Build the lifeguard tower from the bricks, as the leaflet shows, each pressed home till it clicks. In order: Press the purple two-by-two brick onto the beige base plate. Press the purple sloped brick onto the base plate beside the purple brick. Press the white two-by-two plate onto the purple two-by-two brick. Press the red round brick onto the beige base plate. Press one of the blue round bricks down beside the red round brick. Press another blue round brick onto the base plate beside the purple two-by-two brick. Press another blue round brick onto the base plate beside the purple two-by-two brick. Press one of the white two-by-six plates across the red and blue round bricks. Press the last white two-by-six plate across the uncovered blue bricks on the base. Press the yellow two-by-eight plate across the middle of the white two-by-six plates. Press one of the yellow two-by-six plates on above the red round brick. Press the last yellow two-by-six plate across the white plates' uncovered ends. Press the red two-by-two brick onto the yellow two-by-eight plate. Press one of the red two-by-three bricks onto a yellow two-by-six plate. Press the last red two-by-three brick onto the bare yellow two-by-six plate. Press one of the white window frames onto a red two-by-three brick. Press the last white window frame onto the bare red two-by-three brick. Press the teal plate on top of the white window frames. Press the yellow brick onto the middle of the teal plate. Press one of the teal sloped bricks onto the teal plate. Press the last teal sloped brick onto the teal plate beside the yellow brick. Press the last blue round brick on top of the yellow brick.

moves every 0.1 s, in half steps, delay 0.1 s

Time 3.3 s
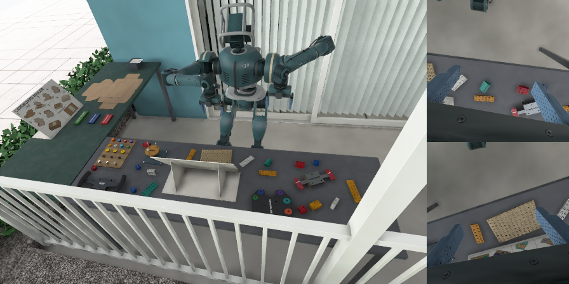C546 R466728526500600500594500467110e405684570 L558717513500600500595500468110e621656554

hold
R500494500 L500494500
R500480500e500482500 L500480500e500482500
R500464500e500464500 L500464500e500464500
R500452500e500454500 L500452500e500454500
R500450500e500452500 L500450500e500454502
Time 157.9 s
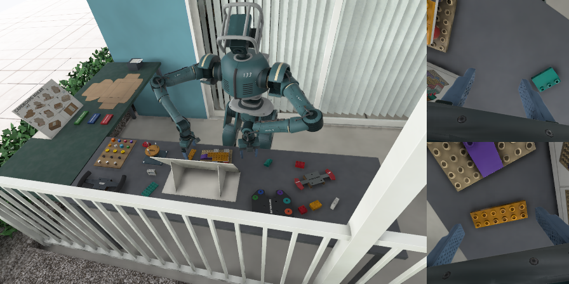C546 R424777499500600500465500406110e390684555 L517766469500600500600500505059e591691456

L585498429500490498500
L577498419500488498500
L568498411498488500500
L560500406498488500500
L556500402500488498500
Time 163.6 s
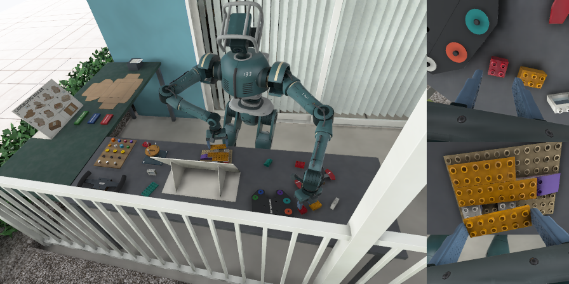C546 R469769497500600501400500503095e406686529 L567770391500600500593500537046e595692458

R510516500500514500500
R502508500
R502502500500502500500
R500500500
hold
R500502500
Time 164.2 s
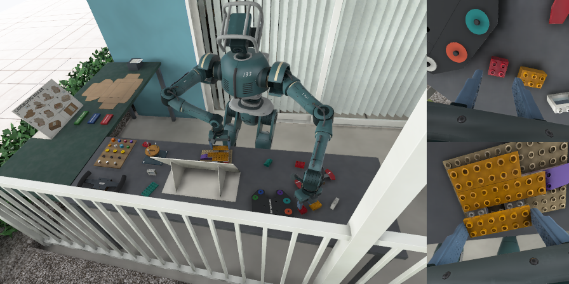C546 R471771497500600500401500512095e408689527 L567770391500600500593500537046e595692458

R500508496
R502514494498500500500
R502516494
R500514496
R500510496
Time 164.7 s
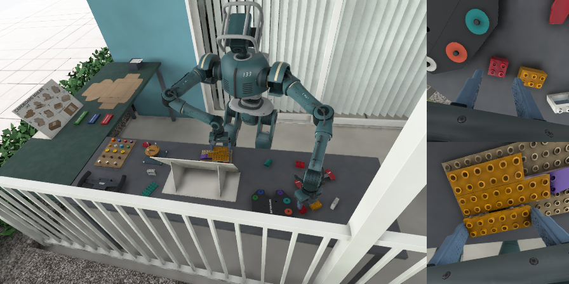C546 R472774496500600499401500512095e409691527 L567770391500600500593500537046e595692458

R500508498
R500510500
R500514502
R498520502
R498526502
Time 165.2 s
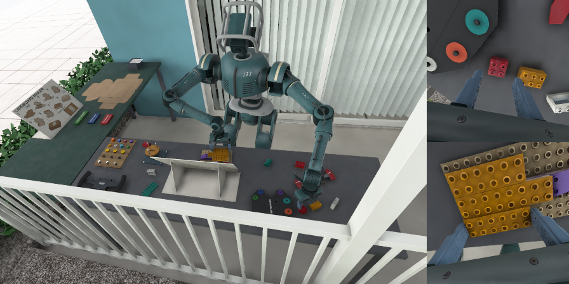C546 R472776495500600499401500512095e409692527 L567770391500600499593500537046e595692458

R498530504
R498532504
R498534504
R498536504
hold
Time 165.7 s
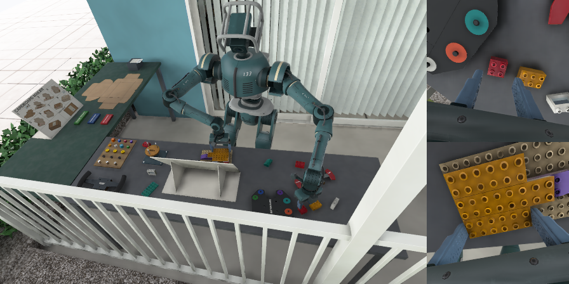C546 R472777495500600498401500512095e409693527 L567770392500600499593500537046e595692458

R498536504502500498500
hold
hold
R498518502 L498514498
R498504502 L498528500
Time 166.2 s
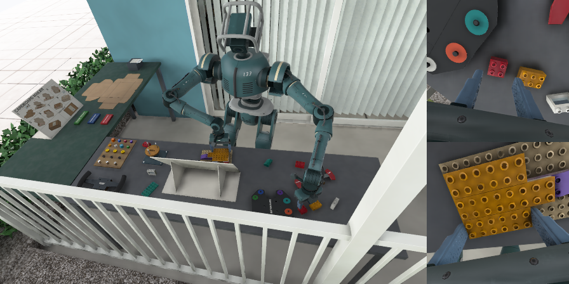C546 R472777495500600498401500512095e409693527 L567770392500600499593501537046e595692458

R500502500 L498542500
R500502500502500500510 L498548500
R500502502502500500509 L500544502
L500532500
R500500500
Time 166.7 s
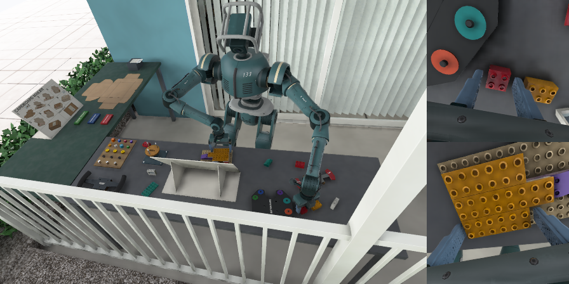C546 R472777495500600499401500512104e409693527 L566781392500600500593500537046e592697457

L500504500
hold
L500502500500500500460
L500502500500500500460
L498500500500500500460
L500500500500500500467
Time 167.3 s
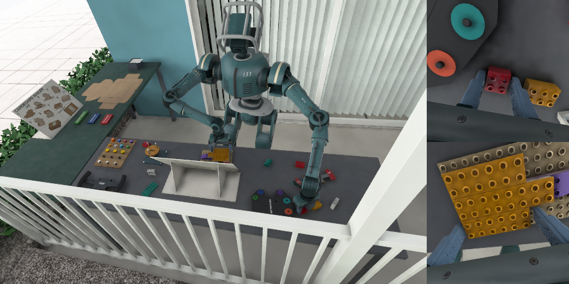C546 R472777495500600499401500512104e409693527 L566782392500600500593500537033e592698457

L500500500
hold
R500498500
R500488500
R498476500
R494466502
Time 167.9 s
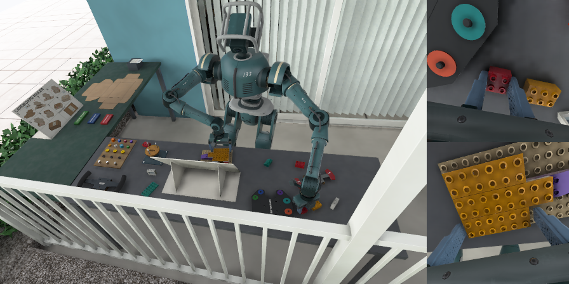C546 R472776495500600499401500512104e409692527 L566782392500600500593500537030e592698457

R484464507502502500500 L500498500
R455470514502504500500 L500490500
R425480525502506500500e448472558 L500480500
R403490530500508500500e439474578 L498460502500502500500
R397498534500508500460 L494442506500504500500
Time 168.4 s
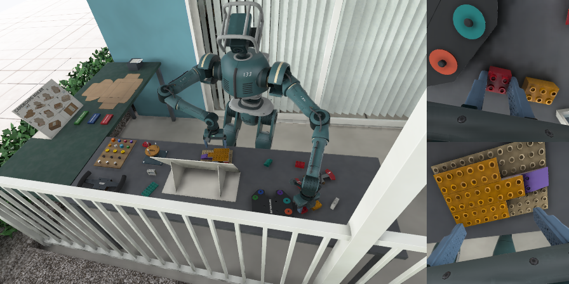C546 R462768498500600500401500515104e402686534 L566780392500600500593500537030e592697457

R394502536500508500460 L483428515502508500500
R394502536500508500464 L473424529502510500500
R393502534502508500500 L454440548500510500500e530466509
R393502534502508500500 L441468564500510500500
R393502534500510500500e480490589 L431490575502510500500e512492504
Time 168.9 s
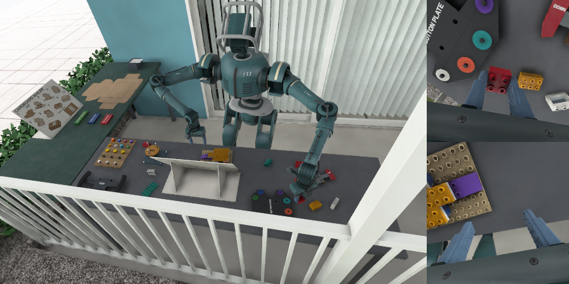C546 R434768507500600500403500522072e388683559 L560763398500600499595500530030e600689459

R395502534500510500500 L429500577502510500500e508494504
R391502534500508502500 L425504581500512500500
R390502536500508502500 L425504579500512500500
R395500534500508500500 L425502577502510500500
R395502532500508500500 L427504579502510500500
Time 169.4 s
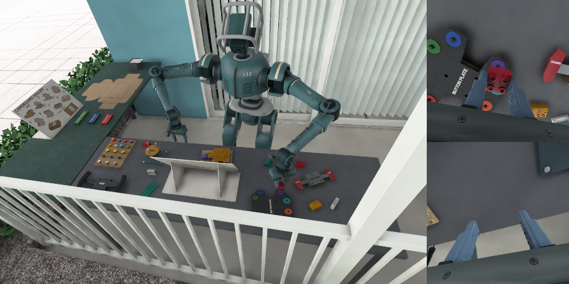C546 R406768517500600500405500530063e385683582 L542762418500600499598500521030e601687460

R393502534500508500500 L427504579502510500500e471500485
R391502534500508502500 L425502579500512500500e465498483
R393502534500508502500 L425502577500512500500e455502480
R395502532500508500500 L427504579502510500500e449506480
R395502532500508500500 L427502579502510502500e447506482
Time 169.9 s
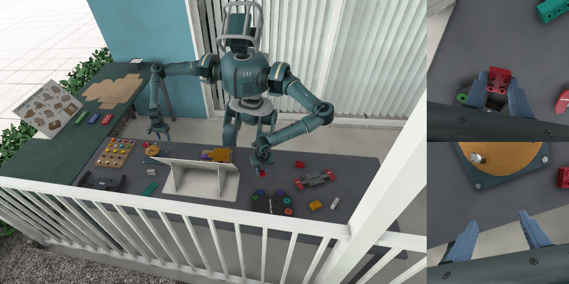C546 R374769527500600500407500538063e386684595 L520763441501600500600499510030e590688455

R395504534500508500500 L425502579500510502500e437510481
R401510532502508502500 L425502579500510500500e431508481
R415518527502508502500e497508480 L429504579502510500500e425508485
R441522518e497502476 L425502579502512500500
R472524509500504500500 L425502579500512500500
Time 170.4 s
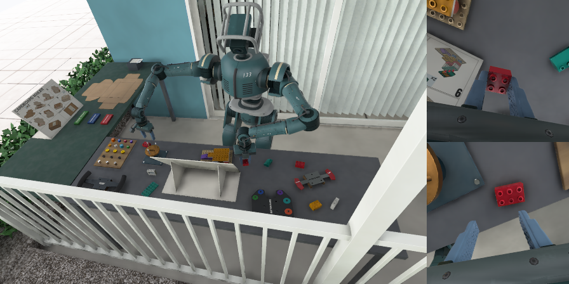C546 R351771534500600500410500544063e386685593 L503764460500600500600500502030e575690451

R492518504500502500500 L427504579500510500500
L427504577500510502500
L433512569500510502500
L444520562502510500500
L464524541
